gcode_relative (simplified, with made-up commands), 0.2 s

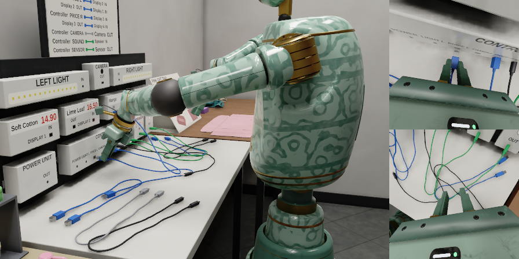R 367 -343 157, 45 26 -85, 51 -86 1, 28. L 623 21 68, 49 -8 -87, -16 -99 0, 15. Base. Camera 198 1179 425, 11 -97 -22, -99 -11 0

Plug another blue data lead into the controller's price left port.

T2 G91 G1 X4.9 Y0.3 Z0.1 A-0.5 B-0.1 C0.0 S0.0
